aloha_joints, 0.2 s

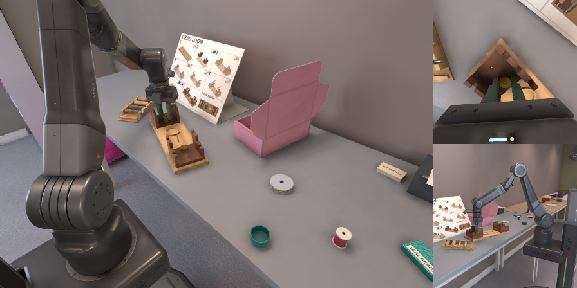R joints -44 40 84 0 57 12, 475 305 49, 0 0 -100, 52 -85 0, 26. Torso joints 387. Base. Camera 54 -440 514, 55 59 -59, 72 -70 -3
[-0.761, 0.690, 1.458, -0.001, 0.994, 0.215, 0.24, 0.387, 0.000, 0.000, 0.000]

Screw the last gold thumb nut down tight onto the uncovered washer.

[-0.760, 0.694, 1.451, 0.000, 0.998, 0.702, 0.12, 0.387, 0.000, 0.000, 0.000]
